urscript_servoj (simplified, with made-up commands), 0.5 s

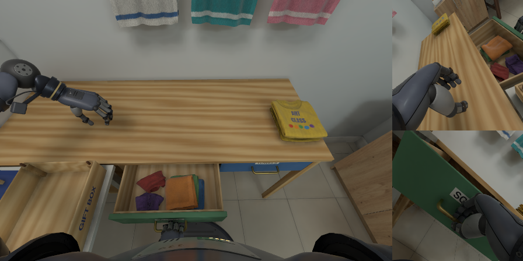R joints -3 6 -100 86 -67 -87 99, 166 102 672, 43 6 -90, 89 14 43, 4, tips 16 41 124, 21 61 125, 4 59 125, -13 58 122, -28 57 109. L joints 57 70 -57 90 114 -78 -69, 484 350 952, -1 0 -100, -12 99 0, 40, tips 15 -19 124, 21 -74 125, 4 -74 125, -12 -75 122, -27 -77 109. Torso joints 701. Base. Head 0 54. Camera 123 0 1403, 58 0 -81, 0 -100 0
right: servoj([-0.0551, 0.0986, -1.7436, 1.4974, -1.1670, -1.5230, 1.7196])
right: rq_move(245)
right: set_thumb([0.016, 0.041, 0.124])
right: set_index([0.021, 0.061, 0.125])
right: set_middle([0.004, 0.059, 0.125])
right: set_ring([-0.013, 0.058, 0.122])
right: set_little([-0.028, 0.057, 0.109])
left: servoj([0.9964, 1.2171, -0.9908, 1.5780, 1.9825, -1.3553, -1.2026])
left: rq_move(148)
left: set_thumb([0.015, -0.019, 0.124])
left: set_index([0.021, -0.074, 0.125])
left: set_middle([0.004, -0.074, 0.125])
left: set_ring([-0.012, -0.075, 0.122])
left: set_little([-0.027, -0.077, 0.109])
set_torso([0.701])
set_base([0.000, 0.000, 0.0000])
set_head([0.0015, 0.9487])

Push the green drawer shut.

right: servoj([-0.0458, 0.1029, -1.7397, 1.5038, -1.1721, -1.5161, 1.7229])
right: rq_move(255)
right: set_thumb([0.018, 0.066, 0.111])
right: set_index([0.020, 0.048, 0.120])
right: set_middle([0.005, 0.052, 0.121])
right: set_ring([-0.012, 0.052, 0.120])
right: set_little([-0.028, 0.058, 0.109])
left: rq_move(149)
left: set_index([0.021, -0.074, 0.126])
left: set_middle([0.004, -0.075, 0.125])
left: set_little([-0.027, -0.076, 0.109])
set_base([0.000, 0.000, -0.0001])
